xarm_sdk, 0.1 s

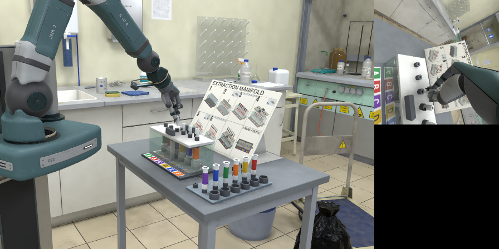R 241 479 176, 34 2 -94, -8 100 0, 1, tips 16 34 124, 16 56 126, 7 45 65. Base. Camera 827 -632 464, -43 87 -25, 89 45 3
arm.set_servo_cartesian([241.1, 479.3, 175.6, -179.8, 20.0, -175.6])
arm.set_gripper_position(12)
arm.move_thumb(16.3, 34.0, 124.4)
arm.move_index(16.0, 56.1, 125.7)
arm.move_middle(6.5, 44.7, 64.6)
base.move(0.0, 0.0, 0.0)

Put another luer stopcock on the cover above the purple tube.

arm.set_servo_cartesian([239.4, 479.4, 173.9, -181.0, 21.5, -175.0])
arm.set_gripper_position(0)
arm.move_thumb(17.2, 38.7, 123.1)
arm.move_index(16.6, 50.9, 124.3)
arm.move_middle(6.5, 43.7, 66.1)
